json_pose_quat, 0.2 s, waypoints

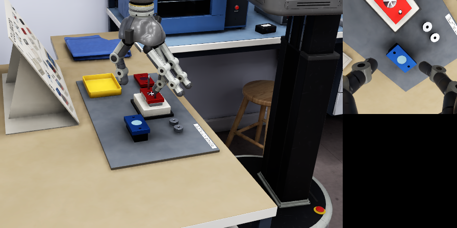R 591 382 984, 0 0 -100, -78 63 0, 73, tips 0 -52 176, 30 119 162, 0 44 178, -30 124 157. Camera 765 1437 1458, -21 -86 -47, -97 22 3
{"arm": {"position": [0.591, 0.382, 0.984], "rotation": [0.002, -0.431, 0.902, 0.001], "gripper": 0.073, "thumb": [0.000, -0.052, 0.176], "index": [0.030, 0.119, 0.162], "middle": [0.000, 0.044, 0.178], "ring": [-0.030, 0.124, 0.157]}}

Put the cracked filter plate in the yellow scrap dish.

{"arm": {"position": [0.569, 0.335, 0.988], "rotation": [0.000, -0.577, 0.817, 0.002], "gripper": 0.068, "thumb": [0.000, -0.048, 0.176], "index": [0.030, 0.123, 0.157], "middle": [0.000, 0.038, 0.177], "ring": [-0.030, 0.123, 0.159]}}
